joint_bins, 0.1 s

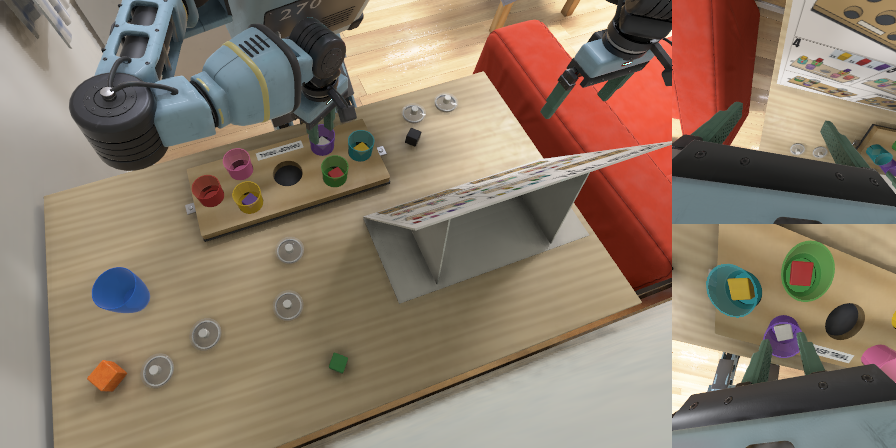R joints 124 35 -100 138 -94 83 -98, 318 -118 79, -1 -1 -100, 36 -93 0, 36. L joints 122 45 -78 89 -89 103 -144, 561 276 192, 0 -1 -100, -15 -99 1, 110. Torso joints 365. Base. Camera 784 -329 732, -37 19 -91, 48 88 -1

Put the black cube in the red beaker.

130 126 130 127 131 129 127 83 128 128 128 128 128 128 128 255 128 128 128 128
